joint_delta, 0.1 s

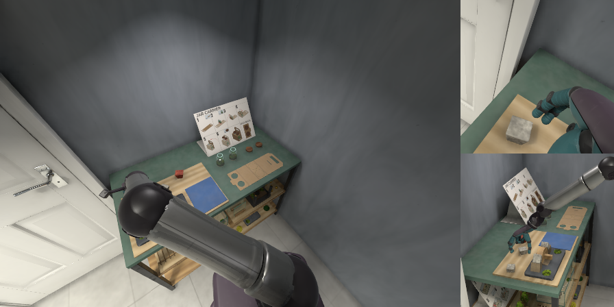R joints -63 61 -26 71 63 21 -22, 495 545 128, -16 21 -96, 85 52 -3, 71, tips 15 4 125, 24 90 126, 7 90 125, -10 40 66, -21 39 59. Torso joints 751. Camera 22 145 839, 70 -11 -71, -15 -99 0

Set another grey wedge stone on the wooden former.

R642520660454581511340501t500500500i500501500m500500500r500500499l500500500
